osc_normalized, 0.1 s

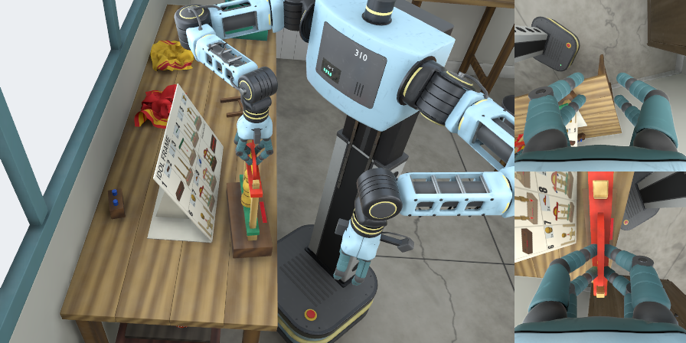R 345 -56 278, -3 -2 -100, -85 52 2, 1, tips 19 -8 130, 19 9 131, -19 9 131, -19 -8 130. L 403 331 308, -1 -2 -100, 84 54 -2, 43, tips 19 30 131, 19 -30 131, -19 -30 131, -19 30 131. Base. Camera 922 588 1098, -48 -51 -71, -78 63 7

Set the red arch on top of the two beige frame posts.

[-0.002, 0.000, 0.001, 0.000, 0.000, 0.000, 1.00, 0.000, 0.000, 0.000, 0.000, 0.000, 0.000, 0.000, 0.000, 0.000, 0.000, 0.000, 0.000, -0.003, 0.000, 0.001, 0.000, 0.000, 0.000, 0.22, 0.000, 0.000, 0.000, 0.000, 0.000, 0.000, 0.000, 0.000, 0.000, 0.000, 0.000, 0.000, 0.000, 0.000, 0.000]
